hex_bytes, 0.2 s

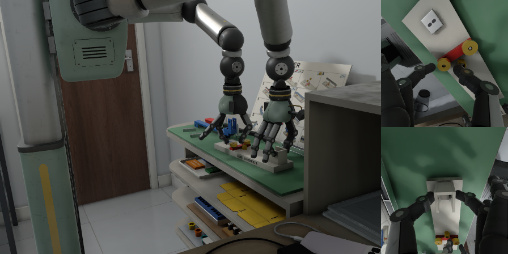R 234 353 1040, 0 100 0, -84 0 -54, 30, tips 0 -24 144, 23 78 145, 0 24 146, -23 78 145. L 117 358 1187, -2 100 -2, 98 1 -20, 30, tips 0 24 144, 23 -99 132, 0 -23 147, -23 -102 129. Base. Camera 1203, -2 25 97, 100 6 0

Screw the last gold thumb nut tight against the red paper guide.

800800800800800800E148008008008008008008008008008008008008007F58078077FD2B0C45800800800800800800800800800800800800800800800
